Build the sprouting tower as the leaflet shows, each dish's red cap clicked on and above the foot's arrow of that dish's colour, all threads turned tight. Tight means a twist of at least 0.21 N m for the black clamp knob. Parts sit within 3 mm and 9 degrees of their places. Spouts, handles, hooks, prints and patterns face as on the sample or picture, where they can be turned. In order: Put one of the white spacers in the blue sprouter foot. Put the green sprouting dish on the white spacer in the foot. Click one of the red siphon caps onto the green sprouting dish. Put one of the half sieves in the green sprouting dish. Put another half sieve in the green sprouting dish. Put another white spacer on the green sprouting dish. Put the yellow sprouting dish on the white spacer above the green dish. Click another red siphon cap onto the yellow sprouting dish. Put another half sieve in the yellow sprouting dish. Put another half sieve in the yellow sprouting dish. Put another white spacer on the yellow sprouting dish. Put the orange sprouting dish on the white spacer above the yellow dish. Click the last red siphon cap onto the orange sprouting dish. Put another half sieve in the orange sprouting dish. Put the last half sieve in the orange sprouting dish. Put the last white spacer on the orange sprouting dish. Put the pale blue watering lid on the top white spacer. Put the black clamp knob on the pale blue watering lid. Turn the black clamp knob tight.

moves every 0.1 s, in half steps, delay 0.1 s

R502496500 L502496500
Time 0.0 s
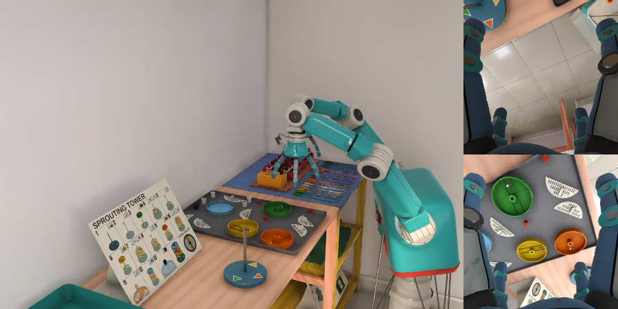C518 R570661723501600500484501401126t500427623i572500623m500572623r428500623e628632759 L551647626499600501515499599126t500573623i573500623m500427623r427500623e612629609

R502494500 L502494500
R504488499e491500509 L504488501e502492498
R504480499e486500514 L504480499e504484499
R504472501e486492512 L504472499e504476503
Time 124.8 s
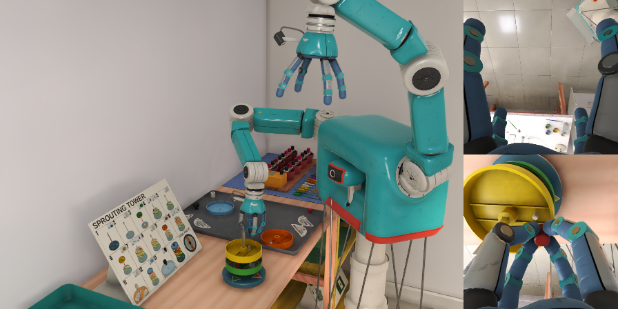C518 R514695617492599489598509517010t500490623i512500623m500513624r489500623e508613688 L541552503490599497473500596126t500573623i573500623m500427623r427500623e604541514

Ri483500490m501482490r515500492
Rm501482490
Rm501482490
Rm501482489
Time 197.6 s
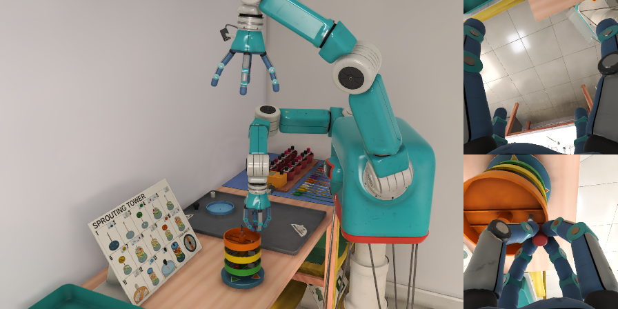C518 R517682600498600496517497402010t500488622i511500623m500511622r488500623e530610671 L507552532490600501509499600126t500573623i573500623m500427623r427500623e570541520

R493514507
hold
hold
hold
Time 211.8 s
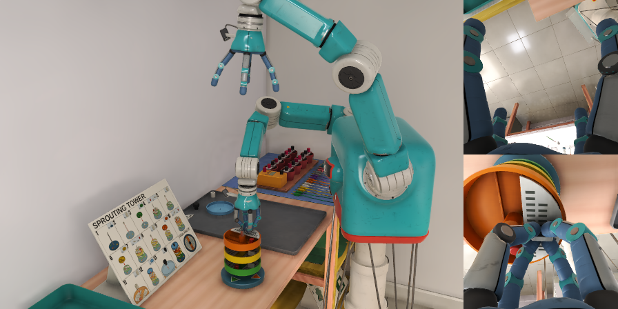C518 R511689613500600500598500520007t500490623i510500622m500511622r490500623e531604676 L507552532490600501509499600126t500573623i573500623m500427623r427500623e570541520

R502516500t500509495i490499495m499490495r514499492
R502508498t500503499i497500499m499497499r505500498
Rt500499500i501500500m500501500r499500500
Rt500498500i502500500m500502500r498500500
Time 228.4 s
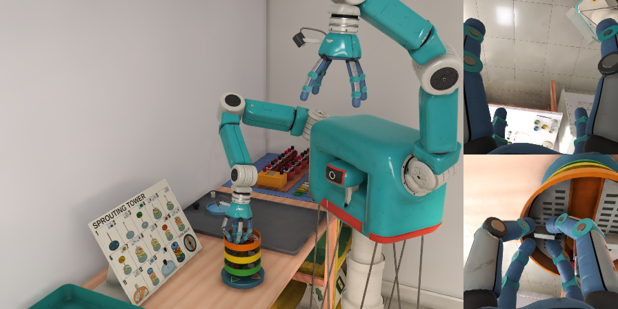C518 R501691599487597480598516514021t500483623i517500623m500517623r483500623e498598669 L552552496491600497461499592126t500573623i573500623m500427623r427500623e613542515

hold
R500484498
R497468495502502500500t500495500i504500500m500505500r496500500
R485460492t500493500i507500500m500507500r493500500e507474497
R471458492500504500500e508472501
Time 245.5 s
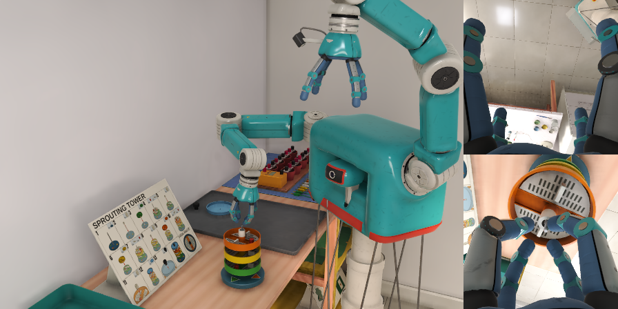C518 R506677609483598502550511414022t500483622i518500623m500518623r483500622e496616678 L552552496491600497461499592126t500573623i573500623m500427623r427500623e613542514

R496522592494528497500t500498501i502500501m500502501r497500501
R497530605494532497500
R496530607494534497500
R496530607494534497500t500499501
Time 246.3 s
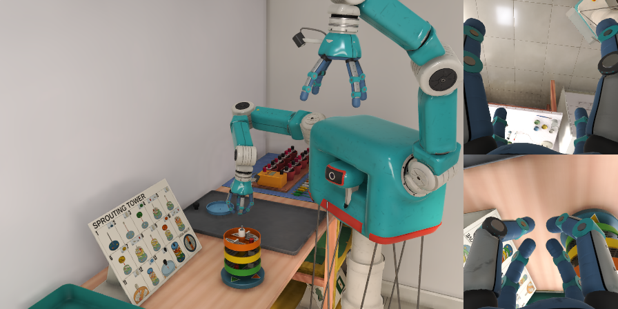C518 R504689651488599501507502400022t500482623i517500623m500518623r482500623e513615720 L552552496491600497462499592126t500573623i573500623m500427623r427500623e612542515

R495530604496534497500
R495530604497534495500
R494530606497534495500
R494530606496534497500
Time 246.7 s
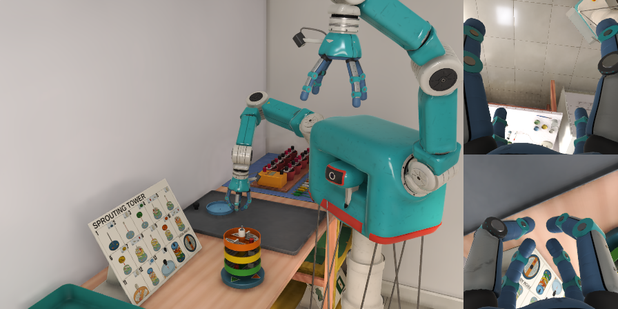C518 R503696674491600500481499402022t500482623i517500623m500518623r482500623e529609734 L552552496491600497462499592126t500573623i573500623m500427623r427500623e612542515

R494528606498534498500
R494528606499534496500
R495530604497534495500
R495530604498534498500
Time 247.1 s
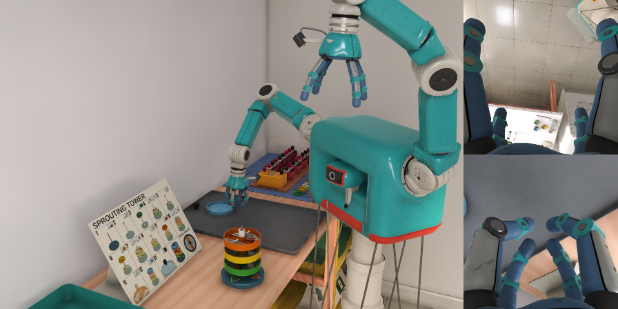C518 R502703697494600500456498410022t500482623i517500623m500518623r482500623e540602739 L552552496491600497462499592126t500573623i573500623m500427623r427500623e612542515

R495528604498534498500
R495528604499534496500
R495528604499534496500
R494526592500530498500
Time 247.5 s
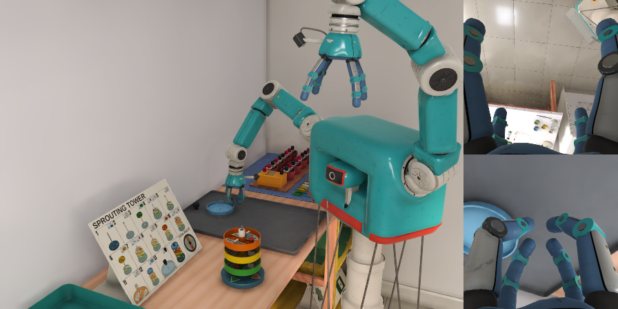C518 R501710720497600500434498425022t500482623i517500623m500518623r482500623e543600741 L552552496491600497462499592126t500573623i573500623m500427623r427500623e612542515

R495522578500526498500
R498514556500518498500
R499508534500510498500
R500502516500506500500
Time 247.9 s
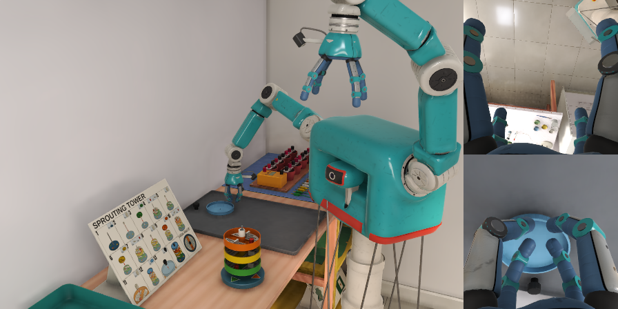C518 R500716737499600500421499439022t500482623i517500623m500518623r482500623e543603741 L552552496491600497462499592126t500573623i573500623m500427623r427500623e612542515

hold
hold
hold
R500498500
R500500500
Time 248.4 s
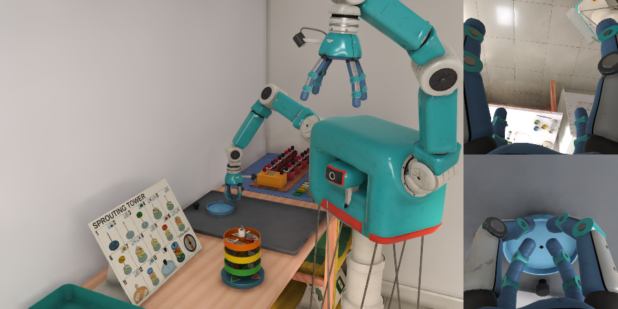C518 R500716739499600500419499441022t500482623i517500623m500518623r482500623e543603741 L552552496491600497462499592126t500573623i573500623m500427623r427500623e612542515

R498512500
R496524499500500498500
R496532499
R496536499e477524493
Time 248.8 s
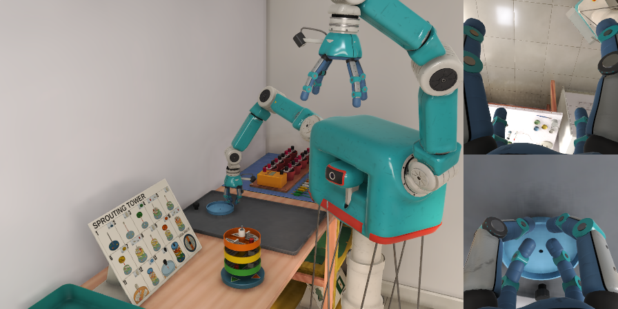C518 R499720739500600500419500441022t500482623i517500623m500518623r482500623e541606741 L552552496491600497462499592126t500573623i573500623m500427623r427500623e612542515

R498532500e479524493
R498524500
R504514501
R502502500
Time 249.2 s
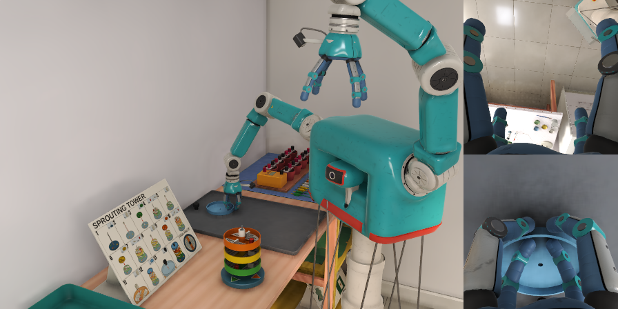C518 R498727739500600500419500441022t500482623i517500623m500517623r483500623e537611740 L552552496491600497461499592126t500573623i573500623m500427623r427500623e613542515

hold
Rt500504500i496500500m500496500r504500500
Rt500505500m500495500r505500500
Rt500505500i495500500m500495500r505500500
Rt500505500i495500500m500495500r505500500
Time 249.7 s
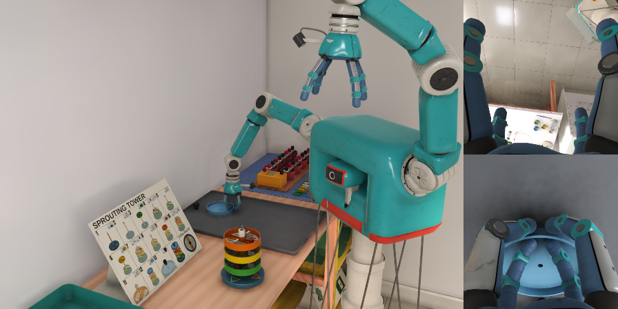C518 R498727739500600500419500441017t500485623i515500623m500515623r485500623e537611740 L552552496491600497462499592126t500573623i573500623m500427623r427500623e613542515

Rt500505500i495500500m500495500r505500500
Rt500505500i495500500m500495500r505500500
Rt500500499i499500500m500495500r505500500
Rt500499499m500495500r502500500
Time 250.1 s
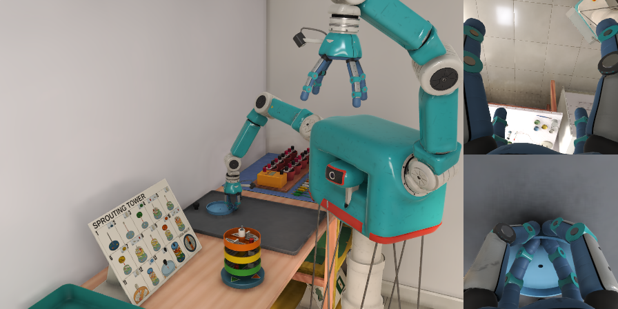C518 R499727739500600500419500441007t500490624i511500624m500510623r490500623e537611740 L552552496491600497462499592126t500573623i573500623m500427623r427500623e613542515

Rt500506497i492500496m500495497r506500497
Rt500514493i482500489m500486490r515500490
Rt500520489i474500482m500477482r524500482
Rt500519488i473500481m500475481r526500480
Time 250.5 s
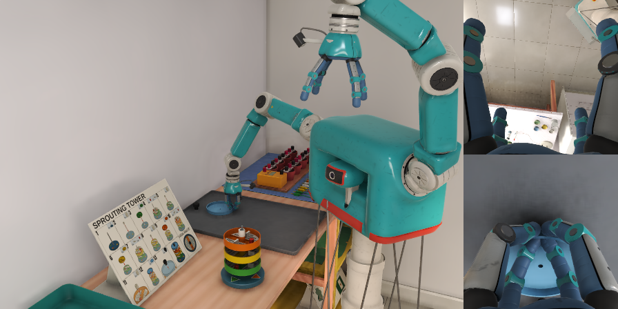C518 R499727739500600500419500441003t500491623i510500623m500507623r492500623e537611740 L552552496491600497462499592126t500573623i573500623m500427623r427500623e613542515

hold
Rt500512493i482500489m500482488r518500488
Rm500483488
Rm500482488
hold
R500496500
R500482500
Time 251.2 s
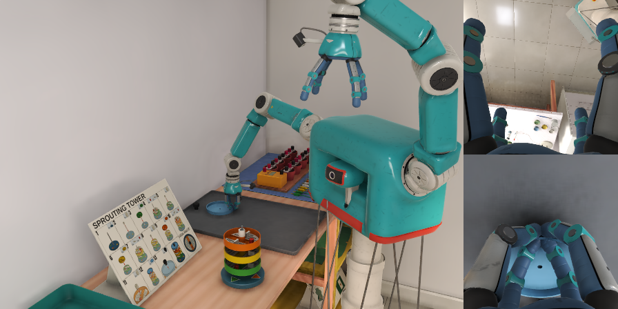C518 R499727739500600500419500441001t500492623i508500623m500507622r493500622e537611740 L552552496491600497462499592126t500573623i573500623m500427623r427500623e613542515

R500466498
R503446490500496500500
R505434477500492500500
R508436447500482502500t500513492i481500488m499481487r519500487
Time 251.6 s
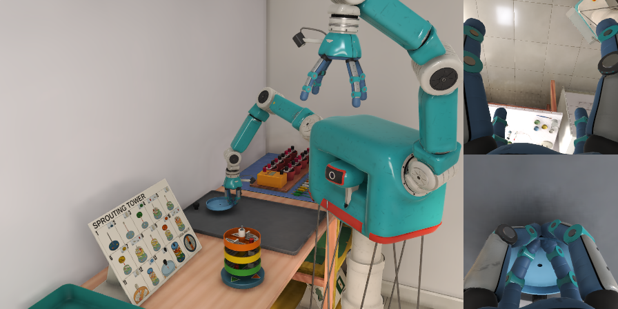C518 R499718738500600500421500439001t500492623i508500623m500507622r493500622e540607740 L552552496491600497462500592126t500573623i573500623m500427623r427500623e613542515

R512450421498474500500t500515491i478500486m499478484r522500485
R510454404498470500500t500517489i476500483m499476481r524500482
R513456401498468502500i475500482m499475480r525501481
R513456397498468502500m499475481r524501482
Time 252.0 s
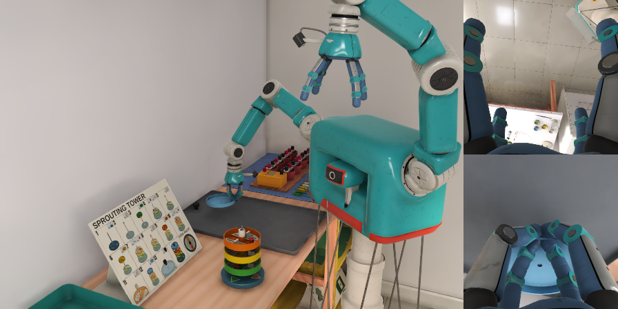C518 R501707720500600499434499425000t500493623i508500623m500506622r493500622e544599741 L552552496491600497461500592126t500573623i573500623m500427623r427500623e613542515

R515456401498468500500m499475481
R513456399498468500500m499475481r524501482
R513456399498468502500m499475481r524501482
R513456397500468502500m499475481r524501482
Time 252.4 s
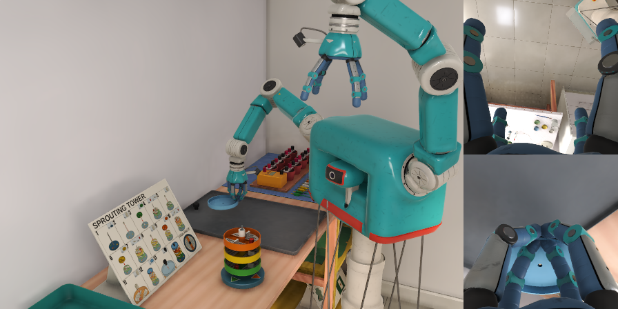C518 R503698698499600498454498411000t500493623i508500622m500506622r493500622e543598740 L552552496491600497461500592126t500573623i573500623m500427623r427500623e613542515

R513456397500468502500m498475481r524501482
R513456399498468502500t499517489m498475481r524501482
R513456401498468500500t499517489m498475480r524501482e446520472
R513454399498468500500t499517489i476501483m498475480r524501482
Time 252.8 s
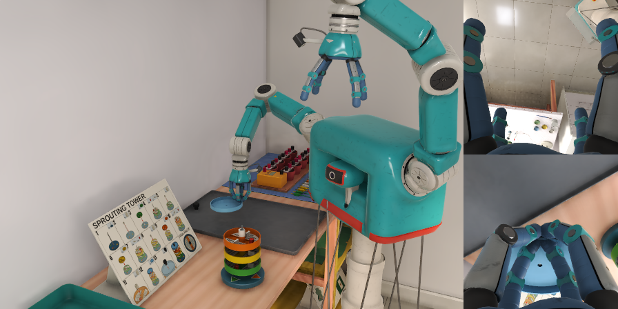C518 R506689675498600497477497403000t500493623i508500622m500506622r493500622e535602737 L552552496491600497462500592126t500573623i573500623m500427623r427500623e613542515

R513454399498466502500t499517489i476501483m498475480r524501482
R515456399500466502500t499517489i476501483m498475480r524501482
R513456399500468502500t499517489i476501483m498475480r524501482
R513456399498468502500t499517489i476501483m498475480r524501482
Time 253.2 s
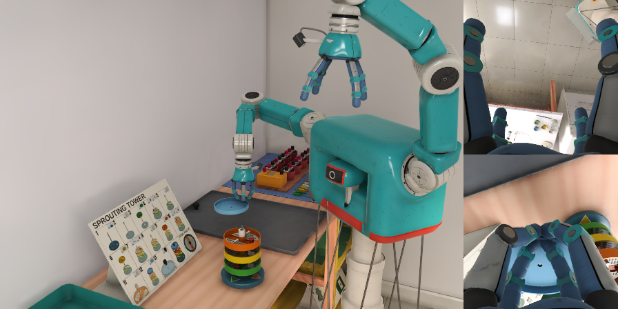C518 R508679653498600496502496400000t500493623i508500622m500506622r493500622e520608727 L552552496491600497461499592126t500573623i573500623m500427623r427500623e613541514

R513458399498468502500t499517489i476501483m498475480r524501482
R515466399500468502500t499517489i476501483m498475480r524501482e439504406
R514474403499470504500t499517489i476501483m498475480r524501482e448506399
R512492419497476504500t499517489i476501483m498475480r524501482e464512418
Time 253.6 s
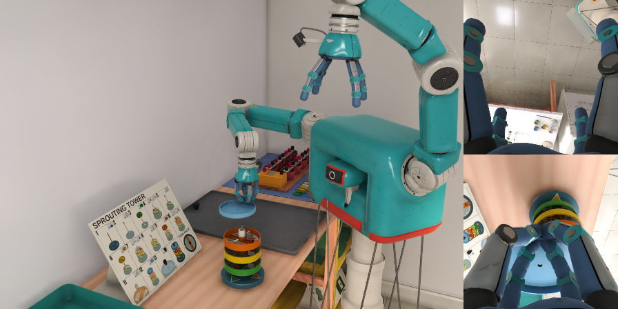C518 R511672631498600495526496404000t500493623i508500622m500506622r493500622e506611708 L552552496491600497461500592126t500573623i573500623m500427623r427500623e613542515

R508510443498482502500t499517489i476501483m497475480r524501482
R504522472t499517489i476501483m497475480r524501482
R501524490t499511493i483501489m497481486r517501488
R502516500t499511494i483501490m497481487r517501489
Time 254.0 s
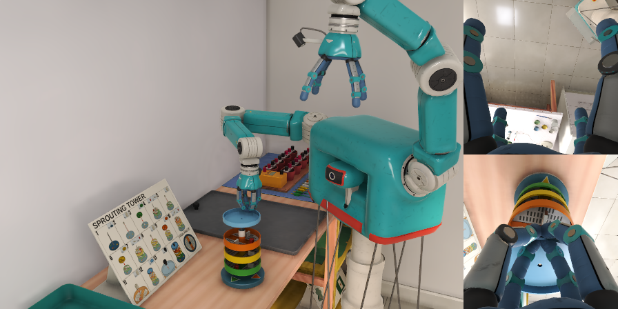C518 R512675620497600494536496407000t500493623i508500623m500506622r493500622e500614694 L552552496491600497461500592126t500573623i573500623m500427623r427500623e612542515

Rt499511494i483501490m497481487r518501488
Rt499512494i483501490m497480486r519502488
Rt499512493i483501490m497480486r519502488
R502498500t499512493i483501490m497480486r519502488
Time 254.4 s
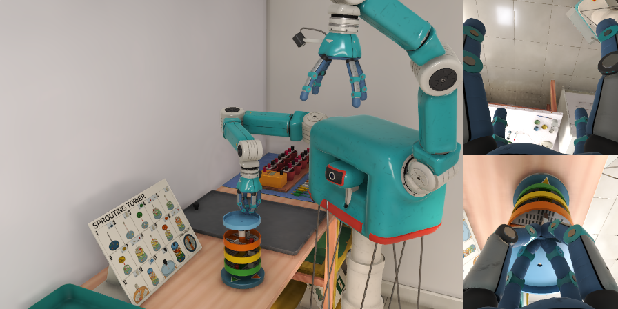C518 R512676620497600494536496407001t500492623i508500623m500506622r493500623e499615694 L552552496491600497462499592126t500573623i573500623m500427623r427500623e612542515

R502504500t499512493i483501490m497480486r519502488
R502510498502500502500t499512493i483501490m497480486r519502488
R502514498t499512492i483501489m497480485r519502487
R502514500t499512493i483501489m497480485r519502487
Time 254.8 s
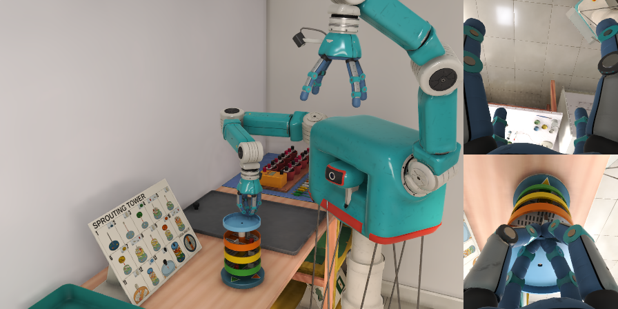C518 R512678620496600495536496407001t500492623i508500623m500506622r493500623e499616693 L552552496491600497462499592126t500573623i573500623m500427623r427500623e612542515

R502514502t499512493i483501490m497480485r519502487
R500514502t499512493i483501490m497480485r519502487
R500512500t499512493i483501490m497480485r519502487
R502508498t499512493i483501490m497480485r519502487
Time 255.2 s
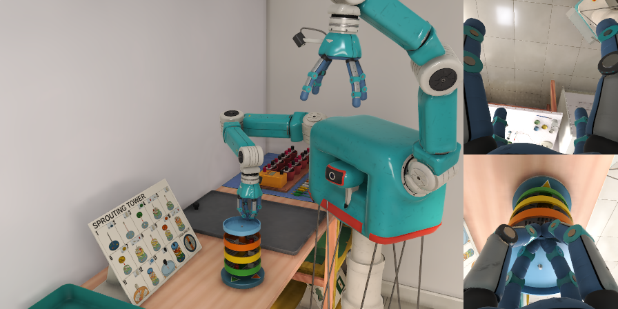C518 R512682620496600495536497407001t500492623i508500623m500506622r493500623e499618693 L552552496491600497462499592126t500573623i573500623m500427623r427500623e612542515

R502504500t499512493i483501490m497480485r519502487
Rt499512493i483502490m497480485r519502487
Rt499512493i483502490m496480485r519502487
Rt499512493i484502490m496480485r519502487
Rt499509495i487501493m498484489r515501491
Rt500503498i496500498m499494497r505500497
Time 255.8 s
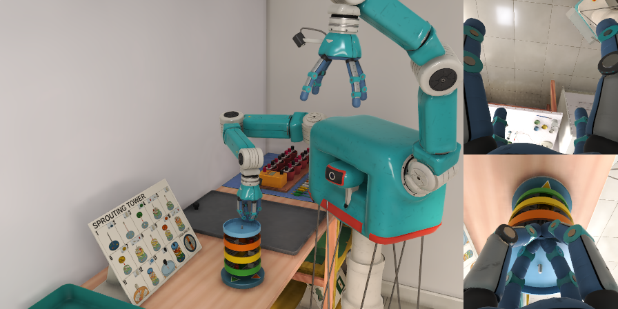C518 R512683620496600495536497407001t500492623i508500623m500506622r493500623e499619693 L552552496491600497462499592126t500573623i573500623m500427623r427500623e612542515

Rt500499500i501500500m500501500r499500500
Rt500498500i502500500m500502500r498500500
Rt500497500i503500500m500503500r497500500
Rt500496500i504500500m500504500r496500500
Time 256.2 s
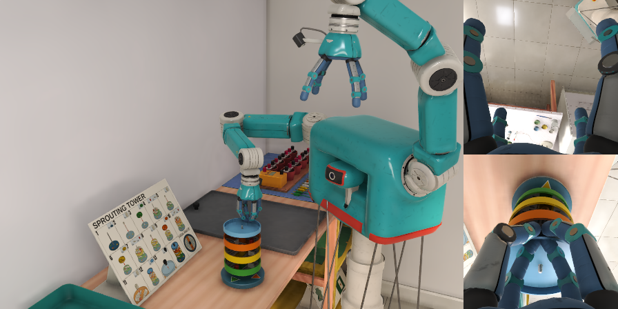C518 R512683620496600495536497407005t500490623i511500623m500509623r491500623e499619693 L552552496491600497462499592126t500573623i573500623m500427623r427500623e612542515

Rt500493500i507500500m500508500r492500500
Ri505500500m500508500r494500500
Rt500497500i503500500m500505501
hold
